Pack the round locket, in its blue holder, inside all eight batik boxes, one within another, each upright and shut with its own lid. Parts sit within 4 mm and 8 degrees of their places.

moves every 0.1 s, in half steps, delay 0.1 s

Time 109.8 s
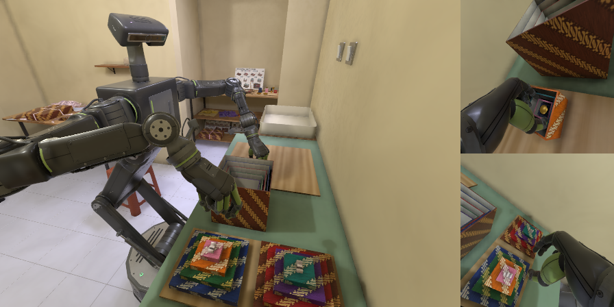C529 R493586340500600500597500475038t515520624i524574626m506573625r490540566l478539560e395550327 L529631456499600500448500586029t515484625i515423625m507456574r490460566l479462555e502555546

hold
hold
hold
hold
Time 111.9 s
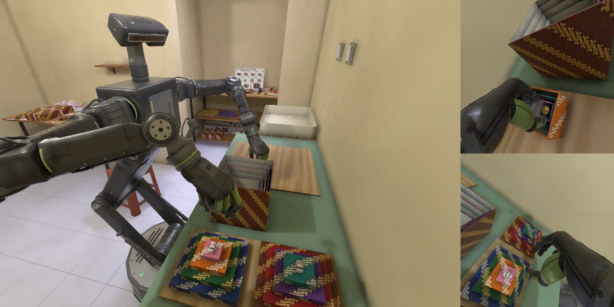C529 R493586340500600500597500475038t515520624i524574626m506573625r490540566l478539560e395550327 L529628456500600500448500586021t515479625i515428626m506456574r490460566l479461559e502553547

L502494503
hold
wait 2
Lt500511500i500490500
Lt500522500i500478500
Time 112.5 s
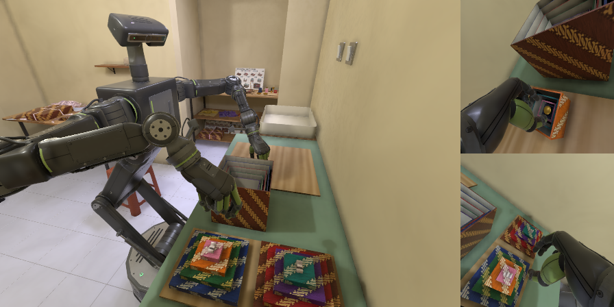C529 R493586340500600500597500475038t515520624i524574626m506573625r490540566l478539560e395550327 L530627456500600500448500586021t515479625i515428626m506456574r490460566l479461559e502552547

L498498501t500521500i500479500
hold
hold
Lt500504499i500497499
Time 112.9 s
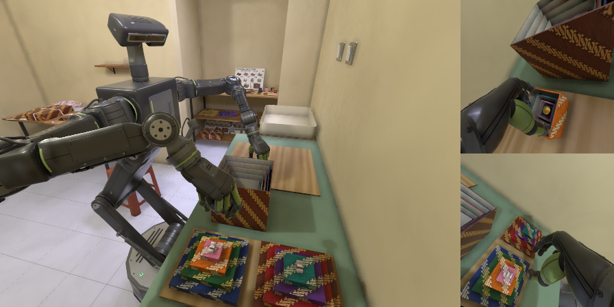C529 R493586340500600500597500475038t515520624i524574626m506573625r490540566l478539560e395550327 L530627456500600500448500586052t515499625i515407626m506456574r490460566l479461559e502552547

Lt500505499i500496499
hold
Lt500506499i500495499
Li500494499
Lt500507499
Ll500501495
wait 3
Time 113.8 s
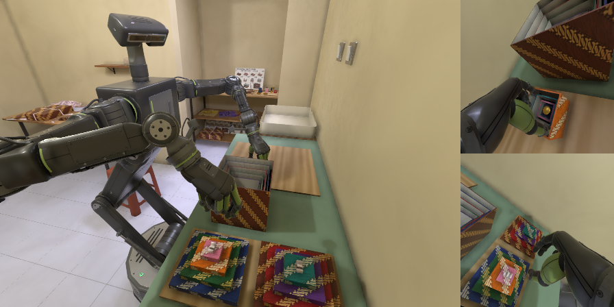C529 R493586340500600500597500475038t515520624i524574626m506573625r490540566l478539560e395550327 L530627456500600500448500586053t515500625i515407626m506456574r490460566l479462555e502552547

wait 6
L499492503
L498482504
L498468501
L497452499
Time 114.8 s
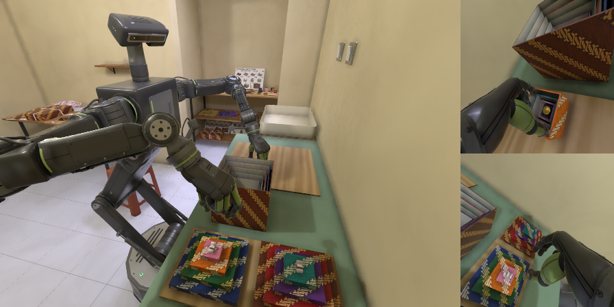C529 R493586340500600500597500475038t515520624i524574626m506573625r490540566l478539560e395550327 L530625456499600500448500585053t515500625i515407626m506456574r490460566l479462555e502552547

L496430493
L493412488e498456497
L491400486e495446496
L491396486e495446492
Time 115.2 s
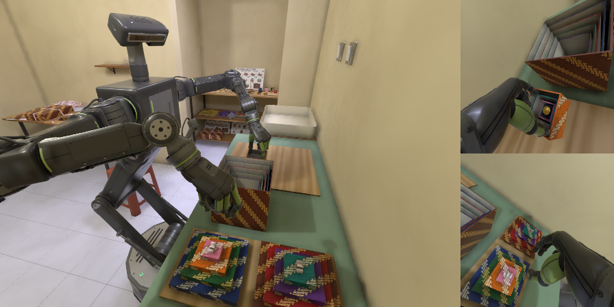C529 R493586340500600500597500475038t515520624i524574626m506573625r490540566l478539560e395550327 L529609454500600500448500585053t515500625i515407626m506456574r490460566l479462555e501545548

L490398485
L491402482
L488418470
L481434451
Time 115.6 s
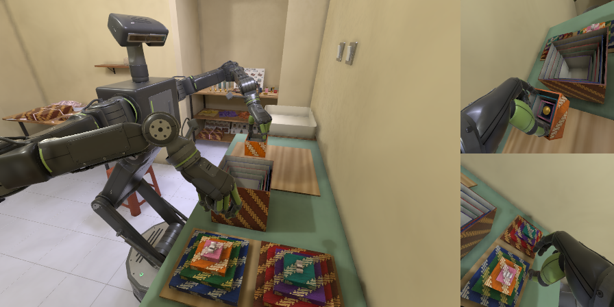C529 R493586340500600500597500475038t515520624i524574626m506573625r490540566l478539560e395550327 L528588450500600500448500585053t515500625i515407626m506456574r490460566l479462555e500534546

L474450432e515464437
L468460416e515462422
L467464410e512466414
L465464411e507470413
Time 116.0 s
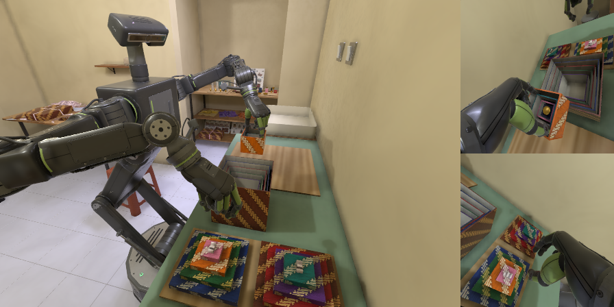C529 R493586340500600500597500475038t515520624i524574626m506573625r490540566l478539560e395550327 L522577433500600500448499586053t515500625i515407626m506456574r490460566l479462555e502526533

L466468415e502474413
L468474419e499480416
L472498425e499492423
L477526437
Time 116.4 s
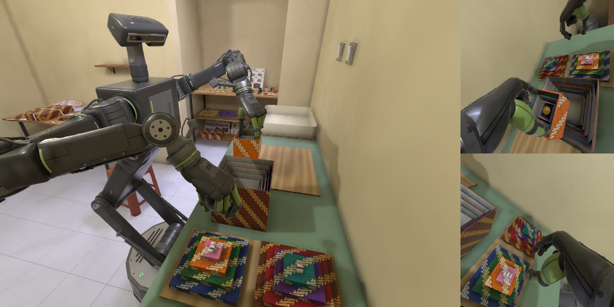C529 R493586340500600500597500475038t515520624i524574626m506573625r490540566l478539560e395550327 L515572414500600500448499585053t515500625i515407626m506456574r490460566l479462555e503520514

L483554458
L491572478
L496578493
L497574502e510532486
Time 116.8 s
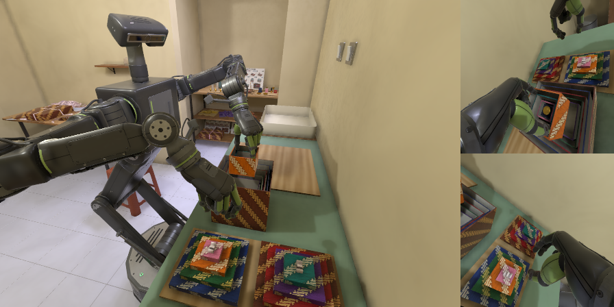C529 R493586340500600500597500475038t515520624i524574626m506573625r490540566l478539560e395550327 L512585405500600500448500585053t515500625i515407626m506456574r490460566l479462555e504524503

L498558504e506522491
L497542502
L497524502
L499508503
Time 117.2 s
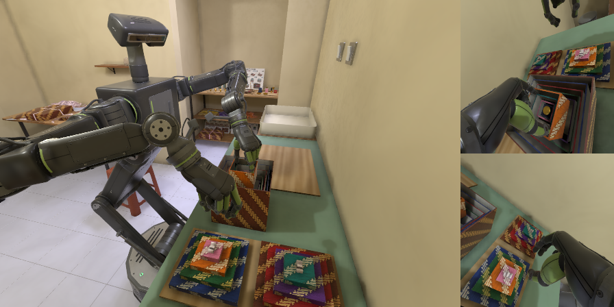C529 R493586340500600500597500475038t515520624i524574626m506573625r490540566l478539560e395550327 L512598405500600500448500585053t515500625i515407626m506456574r490460566l479462555e506530501

hold
L499498503
hold
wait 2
L499504503500498500500
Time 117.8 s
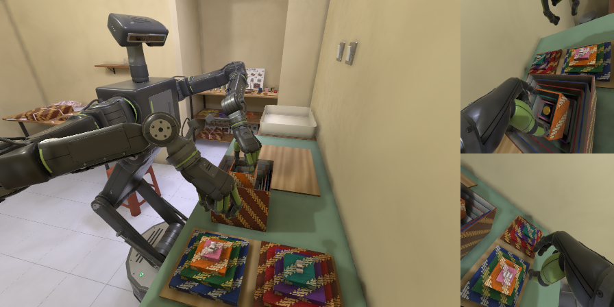C529 R493586340500600500597500475038t515520624i524574626m506573625r490540566l478539560e395550327 L512598405500600500448500585053t515500625i515407626m506456574r490460566l479462555e506531501

L501514502
L501526502
L498536501
L498550501
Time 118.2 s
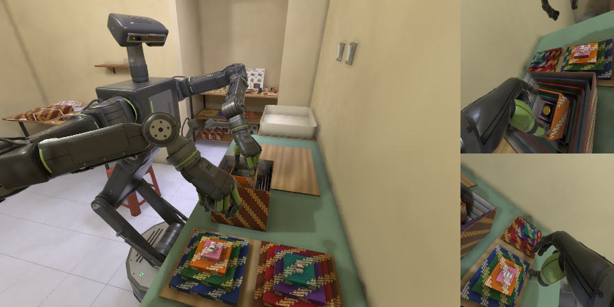C529 R493586340500600500597500475038t515520624i524574626m506573625r490540566l478539560e395550327 L512603405500600500447500585053t515500625i515407626m506456574r490460566l479462555e506533500

L499560503
L499562503e504534488
L499556503
L498544504
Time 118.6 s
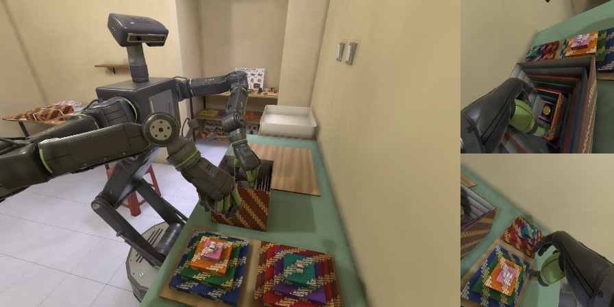C529 R493586340500600500597500475038t515520624i524574626m506573625r490540566l478539560e395550327 L512616405500600500447499585053t515500625i515407626m506456574r490460566l479462555e507540498

L497532502
L498516501
L499506503
L499500503
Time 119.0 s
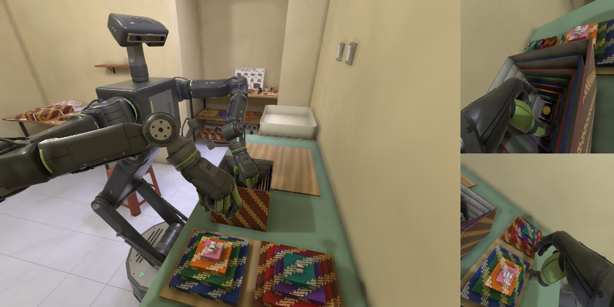C529 R493586340500600500597500475038t515520624i524574626m506573625r490540566l478539560e395550327 L512623405500600500447500585053t515500625i515407626m506456574r490460566l479462555e508546497

hold
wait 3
L497500502
hold
L498504504500498500500
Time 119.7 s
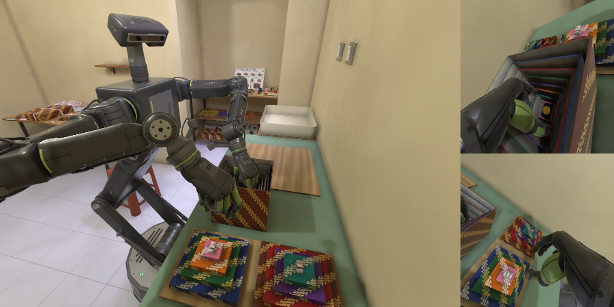C529 R493586340500600500597500475038t515520624i524574626m506573625r490540566l478539560e395550327 L512623405500600500447500585053t515500625i515407626m506456574r490460566l479462555e508546497

L499504503
hold
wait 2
Lt500493499i500502499l500499505
hold
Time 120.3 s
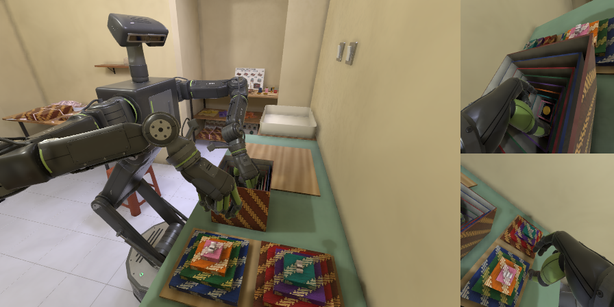C529 R493586340500600500597500475038t515520624i524574626m506573625r490540566l478539560e395550327 L512624405500600500447500585053t515500625i515407626m506456574r490460566l479462555e508547497

Lt500498500i500504500
Lt500501500
Lt501485500i501517500m500500499r500500499l501500499
Lt500497500i500503500m500500501r499500500l501500500
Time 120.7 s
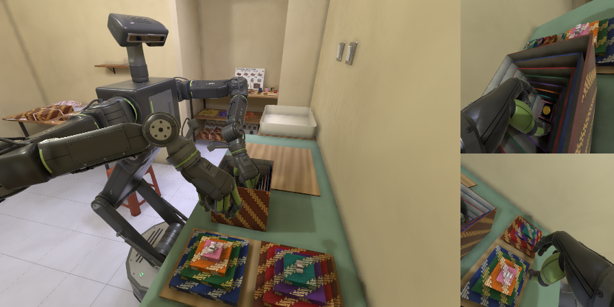C529 R493586340500600500597500475038t515520624i524574626m506573625r490540566l478539560e395550327 L512624405500600500447500585046t515495625i515412626m506456574r490460566l478461559e508547497

Lt500487499i500513499m500500499r500500499l500500499
Lt499506500i499494500m500500501r500500501l500500501
hold
hold
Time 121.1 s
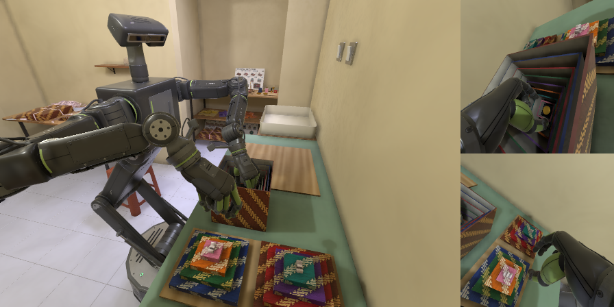C529 R493586340500600500597500475038t515520624i524574626m506573625r490540566l478539560e395550327 L512624405500600500447500585035t515488625i515419626m506456574r490460566l479461559e508547497

hold
hold
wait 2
R496506505t500505500i500494500m500495500 L498488504
R493518507 L498474504
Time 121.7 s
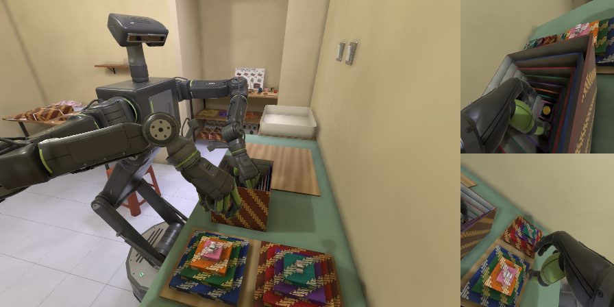C529 R493586340500600500597500475038t515520624i524573626m506573625r490540566l478539560e395550327 L512624405500600500447500585043t515493625i515414626m506456575r490460566l479461560e508547497

R486538511499500498500t500505500i500494500m500495500 L498452501e497466502
R481556514t500504500i500496500m500496500 L498432501e494452501
R476570518501500497500t500501500i500498500m500499500 L497414502e492444510
R474580519500500496500t501508498i499494498m500496498r500500499l500500499 L498402504e490444511
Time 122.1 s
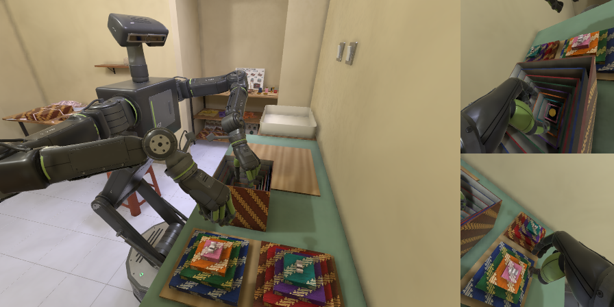C529 R490596342501600500597499475025t515527624i524566626m506566625r490540566l478539560e392552327 L512612405500600500447500585043t515493625i515414626m506456575r490460566l479461560e507540498

R477578519t500502500i500499500m500499500r499500500l501500500 L500398504e489446512
R480566517t500507498i500496499m500496499r500500499l501500499 L503404508e488452515
R484550512499500498500t501513496i499493498m500493498r500500497l501500497 L510420524500496500500e491462527
R489536509t500498501i500502500m500501501r500500501l500500501 L523438544500492500500e493470542
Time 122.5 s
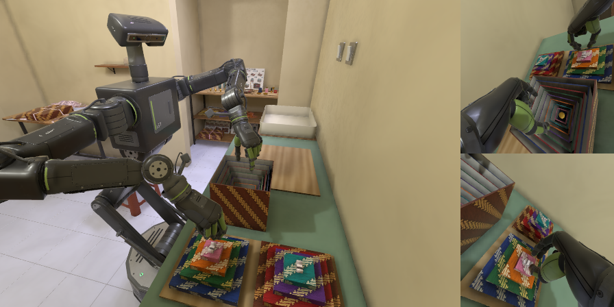C529 R485613346503600499597497475015t515533623i523562625m506563624r490540565l479539559e388554328 L513592406500600500446500584043t515493625i515414626m506456575r490460566l479461560e505528501

R494522506r500500501l500500501 L535460563500488500500
R498508504 L544478578500484500500
R501500502 L548488588500482500500
L549490590500482500500e492498571
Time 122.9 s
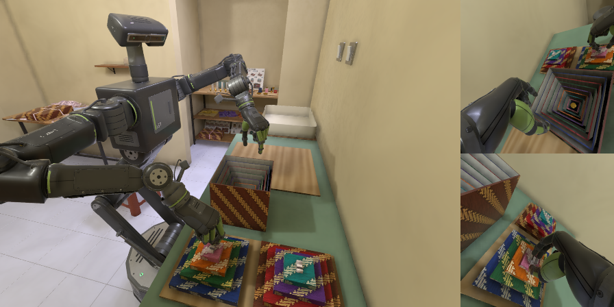C529 R484617346503600499597497476020t515530624i523565625m506565626r490540566l479539559e388554328 L521584420500600500438500578043t515493625i515414626m506456575r490460566l479461560e504524514

R498498501 L551492589500482500500e489498568
L551492589500480500500e487502565
L550490591500480500500e484506564
L550488591500482500500e483508563
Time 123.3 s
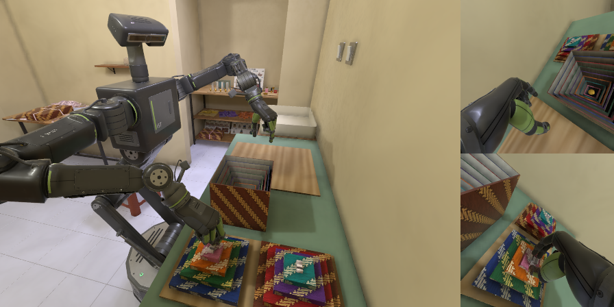C529 R485617346503600499597497476021t515529624i523565625m506565626r490540566l479539559e388554328 L533583440500600500427500568043t515493625i515414626m506456575r490460566l479461560e502524530

L552490590500482500500e481506557
L552492590502482499500
L552492590502482499500
L549490590500482500500
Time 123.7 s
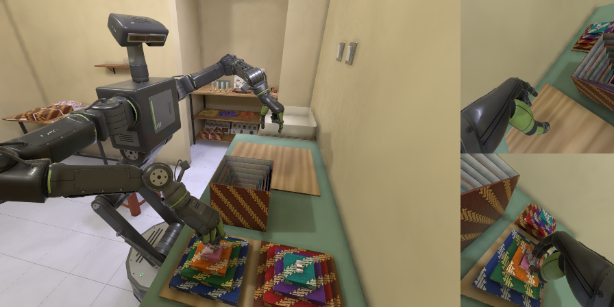C529 R485617346503600499597497475021t515529624i523565625m506565626r490540566l479539559e388554328 L545581459500600500418500558043t515493625i515414626m506456575r490460566l479461560e498526544

L549490590500480500500
L552490590500480500500e482510535
L552490590500482500500e481506531
L551490589500482500500e484506527
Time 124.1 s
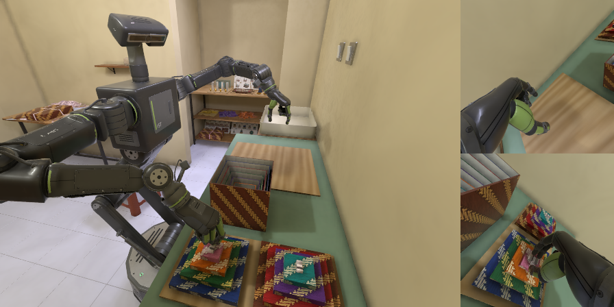C529 R485617346503600499597497476021t515529624i523565625m506565626r490540566l479539559e388554328 L557579478500600499411500545043t515493625i515414626m506456575r490460566l479461560e494529554

L549490590500482500500e488508522
L548490588502482499500
L544492578502482499500
L538494568500484500500
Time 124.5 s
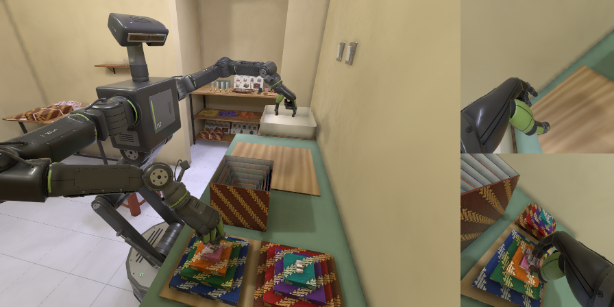C529 R485617346503600499597497476021t515529624i523565625m506565626r490540566l479539559e388554328 L568578497500600500405500532043t515493625i515414626m506456575r490460566l479461560e490531559

L528494553500490500500
L519494538502492499500
L511496521
L504498510
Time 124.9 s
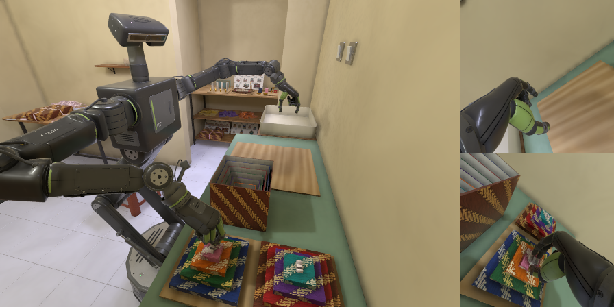C529 R485617346503600499597497476021t515529624i523565625m506565626r490540566l479539559e388554328 L574577508500600500403500525043t515493625i515414626m506456575r490460566l479461560e490533560

L499498503
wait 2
R500498500
R503502498500498500500
R504504495
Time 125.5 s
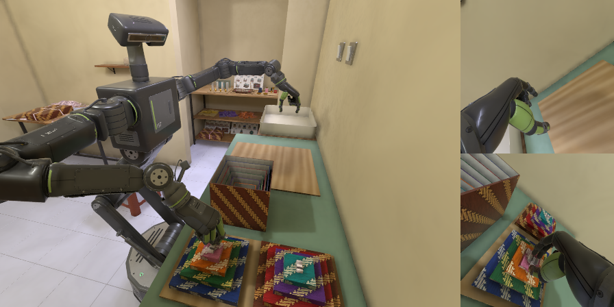C529 R485617346503600499597497476021t515529624i523565625m506565626r490540566l479539559e388554328 L574577508500600501403500525043t515493625i515414626m506456575r490460566l479461560e490533560

R506504494
R506504494
R506504494500498500500
R506502494
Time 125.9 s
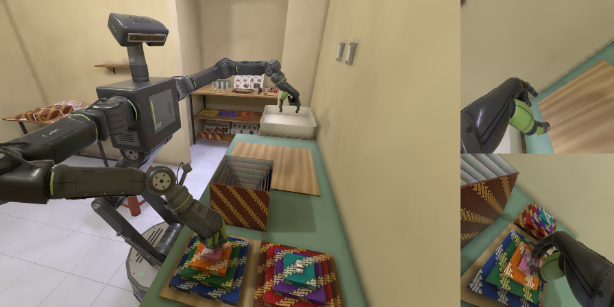C529 R486619345503600499597497477021t515529624i523565625m506565626r490540566l479539559e389554328 L574577508500600501403500525043t515493625i515414626m506456575r490460566l479461560e490533560

R504502495
R501504497
R500508500
R498508501
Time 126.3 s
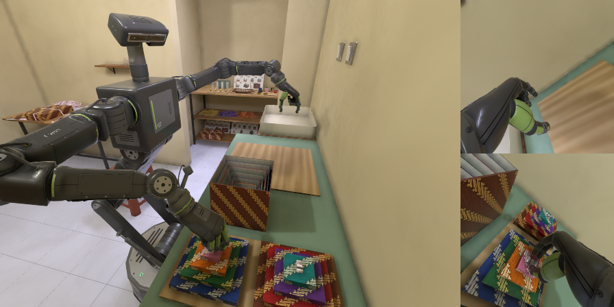C529 R488620344503600499597497477021t515529624i523565625m506565626r490540566l479539559e390554328 L574577508500600501403500525043t515493625i515414626m506456575r490460566l479461560e490533560

R498508501
R498506501
R498506501
R498508501
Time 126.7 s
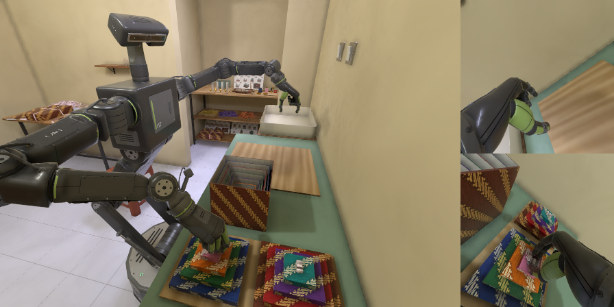C529 R488622344503600499597497477021t515529624i523565625m506565626r490540566l479539559e391554327 L574577508500600501403500525043t515493625i515414626m506456575r490460566l479461560e490533560

R500508500
R498496501
hold
hold
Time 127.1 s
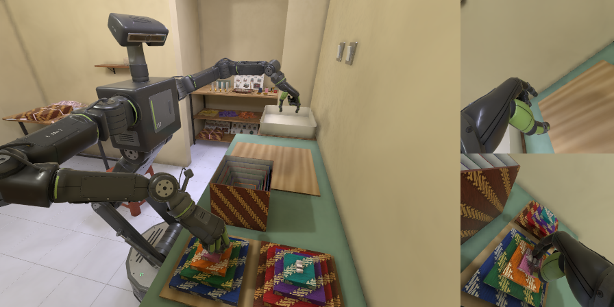C529 R488622344503600499597497477021t515529624i523565625m506565626r490540566l479539559e391555327 L574577508500600500403500525043t515493625i515414626m506456575r490460566l479461560e490533560

hold
hold
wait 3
Rt500506500i500496500m500494500
hold
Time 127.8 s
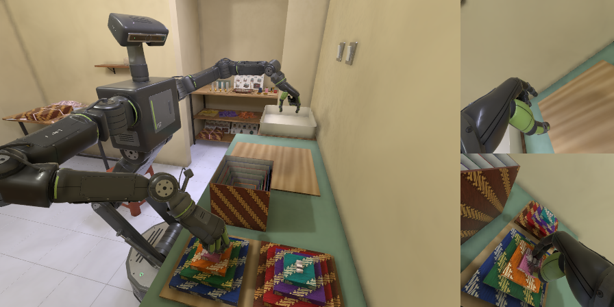C529 R488622344503600499597497477021t515529624i523565625m506565626r490540566l479539559e391555327 L574577508500600501403500525043t515493625i515414626m506456575r490460566l479461560e490533560

Ri500496500m500494500
Ri500496500
Rt499500500i500496500m500499499
Rt500503499i500499500m500498499
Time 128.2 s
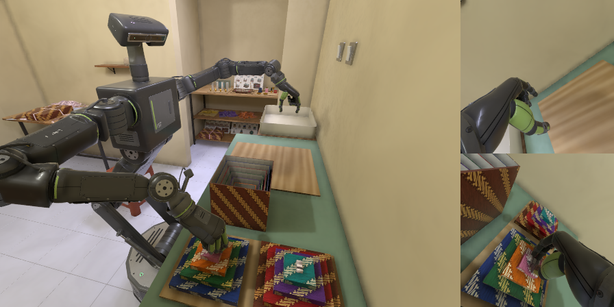C529 R488622344503600499597497477012t515533625i524560626m506559626r490540566l479539559e391555327 L574577508500600501403500525043t515493625i515414626m506456575r490460566l479461560e490533560

Rt501510497i500498499m500495498r500500499l500500499
Rt501516495i499496498m500493497r500500497l500500497
Rt501517494i499493497m500491496l501500497
Rr500500497
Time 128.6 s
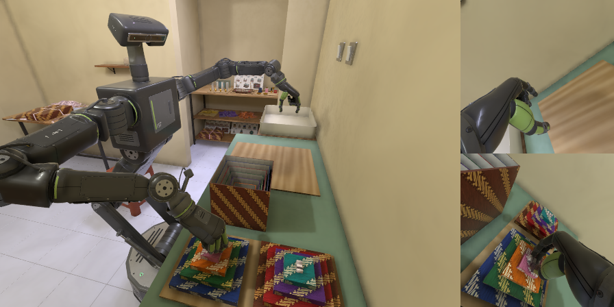C529 R488622344503600499597497477009t516535624i524560625m506559626r490540564l479539557e391555327 L574577508500600501403500525043t515493625i515414626m506456575r490460566l479461560e490533560

Rt501515495r500500497l501501498
Rl500500498
Rr500500497l500500498
Rl501498499
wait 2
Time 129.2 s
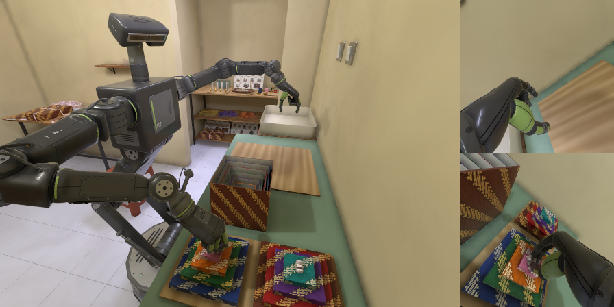C529 R488622344503600499597497477009t516535624i524559625m507559625r491540559l479538554e391555327 L574577508500600501403500525043t515493625i515414626m506456575r490460566l479461560e490533560

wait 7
R497486499
R498472501
R500452504
R503436512499498498500
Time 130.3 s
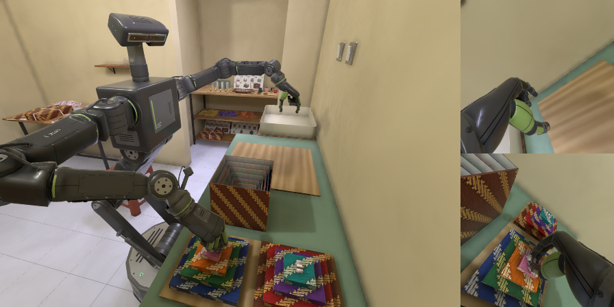C529 R488620344503600499597497477009t516535624i524559625m507559625r491540559l480538554e390554328 L574577508500600501403500525043t515493625i515414626m506456575r490460566l479461560e490533560

R511432533
R522434554
R529434569
R532436577499500498500
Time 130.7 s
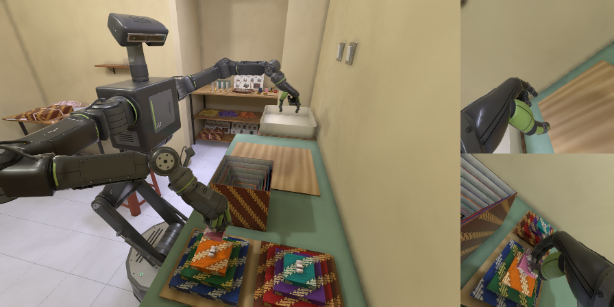C529 R491604352504600499597496478009t516535624i524559625m507559625r491540559l480538554e397553327 L574577508500600501403500525043t515493625i515414626m506456575r490460566l479461560e490533560

R532436577
R531438580e580474504
R533446583499500498500
R535452586
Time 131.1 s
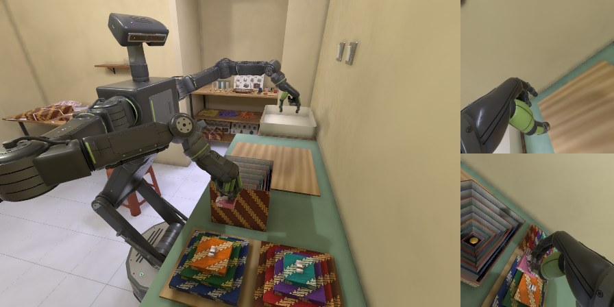C529 R498592367505600499597495478009t516535624i524559625m507559625r491540559l480538554e409549327 L575577508500600501403500525043t515493625i515414626m506456575r490460566l479461560e490533560

R536456588499498498500
R536458588
R534466585501500497500
R531478580501500497500e579470543
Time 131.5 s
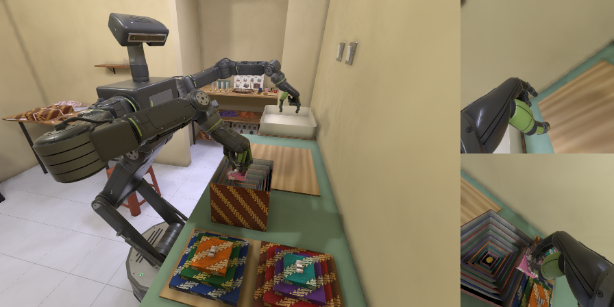C529 R507583386506600498597494479009t516535624i524559625m507559625r491540559l480538554e431543332 L575577508500600501403500525043t515493625i515414626m506456575r490460566l479461560e490533560

R527506570e568484540
R523536559499498498500
R513564536
R505582516
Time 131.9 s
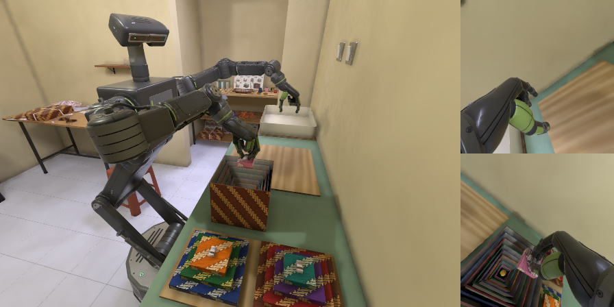C529 R513584402507600497597493479009t516535624i524559625m507559625r491540559l480538554e447540341 L574577509500600500403500525043t515493625i515414626m506456575r490460566l479461560e490533561

R499584503
R497576499
R496560498
R497544499
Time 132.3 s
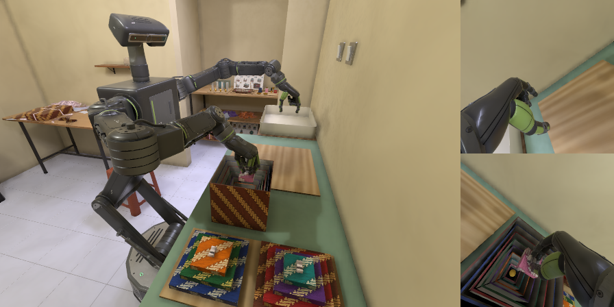C529 R515602405507600497598492479009t516535624i524559625m507559625r491540559l480538554e450549342 L575577508500600500403500525043t515493625i515414626m506456575r490460566l479461560e490533561

R497524499
R497510499
hold
hold
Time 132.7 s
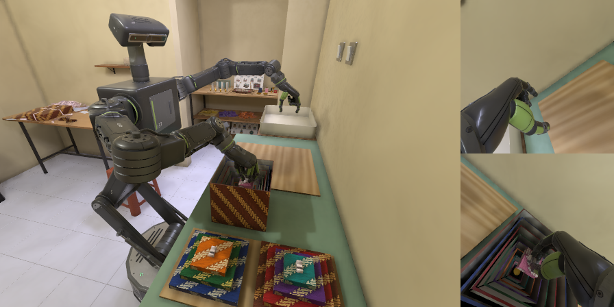C529 R515609405507600497598492479009t516535624i524559625m507559625r491540559l480538554e450553343 L575577509500600500403500525043t515493625i515414626m506456575r490460566l479461560e490533561

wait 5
R498498497
hold
hold
hold
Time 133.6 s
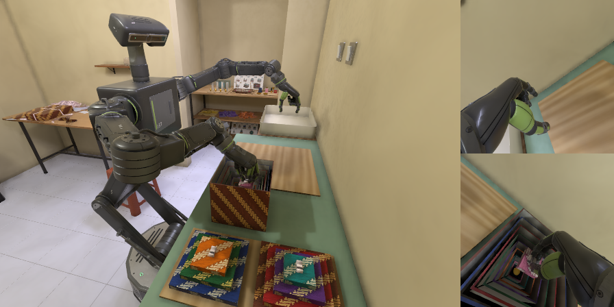C529 R515609404507600498598492479009t516535624i524559625m507559625r491540559l480538554e450553342 L575577509500600500403500525043t515493625i515414626m506456575r490460566l479461560e490533561

R492504498502500499500
R487510499503500498500
R485512498
R486514500503498501500
R490522499
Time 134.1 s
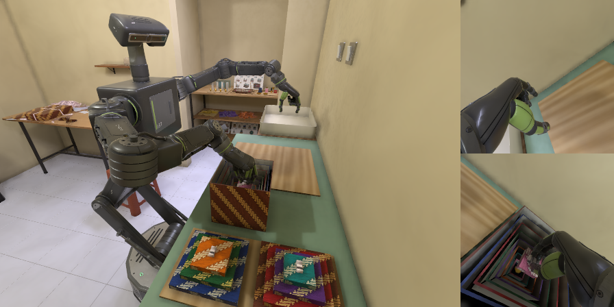C529 R513611404508600499597492479009t516535624i524559625m507559625r491540559l480538554e448555341 L575577509500600500403500525043t515493625i515414626m506456575r490460566l479461560e490533561

R496532498
R499534498
R497530499
R497518499
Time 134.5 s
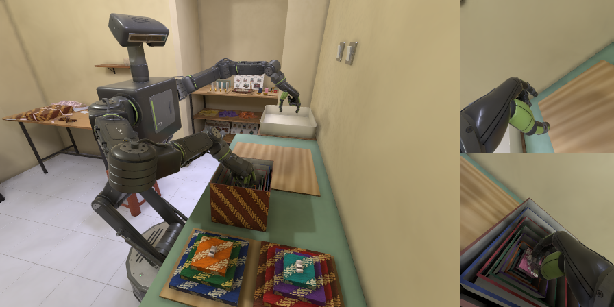C529 R512617404508600500598492480009t516535624i524559625m507559625r491540559l480538554e448558341 L575577509500600500403500525043t515493625i515414626m506456575r490460566l479461560e490533561

R497508499
hold
hold
hold
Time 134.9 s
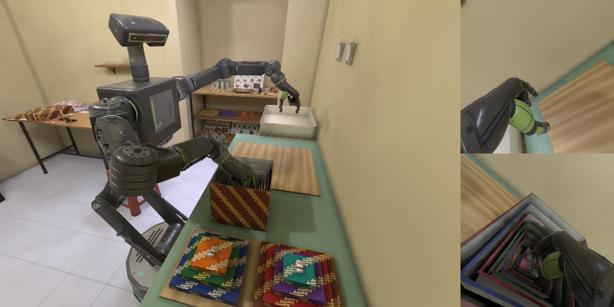C529 R512620404508600500598492480009t516535624i524559625m507559625r491540559l480538554e448560341 L575577509500600500403500525043t515493625i515414626m506456575r490460566l479461560e490533561

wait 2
R498500501
R498502501
R498506501502498499500
R498506501
R499504498
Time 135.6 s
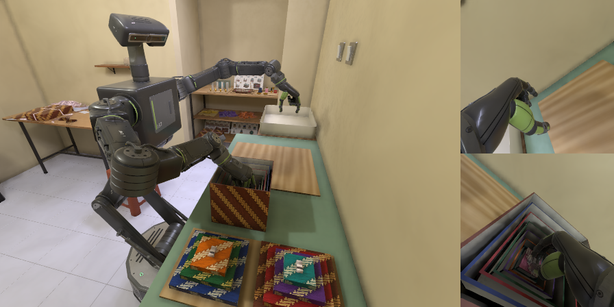C529 R512622405508600501598492481009t516535624i524559625m507559625r491540559l480538554e448561341 L575577509500600500403500525043t515493625i515414626m506456575r490460566l479461560e490533561

R499504498
R497506499
R497508499
R497508499
